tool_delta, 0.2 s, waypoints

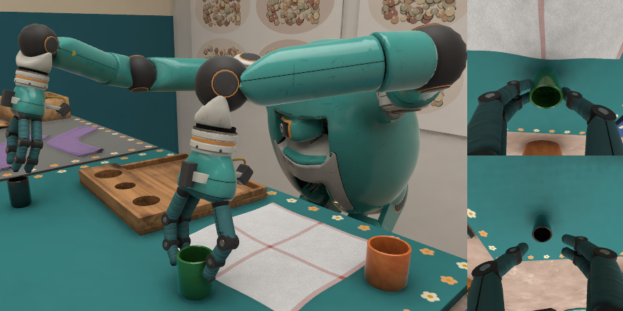R -428 245 796, -21 95 -22, 68 -2 -73, 53, tips 0 -36 146, 12 34 147, -12 34 147. L -53 293 500, -17 97 -17, 70 -1 -72, 41, tips 0 32 145, 12 -27 147, -12 -26 147. Base. Camera 341, 0 28 96, 100 0 0

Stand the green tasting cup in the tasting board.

R501500499499500500501t500500500i500501500m500501500 L492490457500500500485t500486496i500510498m500510497 B500500500
